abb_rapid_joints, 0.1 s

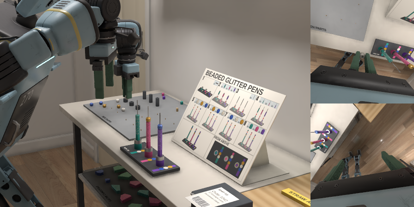R joints 142 57 -86 110 -67 109 -123, 424 -288 1134, 0 0 -100, 0 -100 0, 110. L joints 122 46 -87 125 97 -94 115, 401 173 982, 0 0 -100, 58 -82 0, 16. Torso joints 408. Base. Camera 688 -1443 1454, -11 95 -30, 99 11 0
T_ROB_R: MoveAbsJ [142.3,57.3,-85.7,110.4,-67.0,108.7,-122.5], vmax, fine, tool0;
T_ROB_R: g_MoveTo 110.0;
T_ROB_L: MoveAbsJ [122.0,45.6,-86.7,124.7,97.2,-93.8,114.7], vmax, fine, tool0;
T_ROB_L: g_MoveTo 15.7;
Set_torso [408.1];
Set_base [0.0,0.0,0.0];

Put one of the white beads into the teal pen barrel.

T_ROB_R: MoveAbsJ [142.3,57.4,-85.7,110.4,-66.9,108.7,-122.6], vmax, fine, tool0;
T_ROB_L: MoveAbsJ [124.1,36.6,-84.8,116.8,99.6,-95.8,116.2], vmax, fine, tool0;
T_ROB_L: g_MoveTo 12.8;
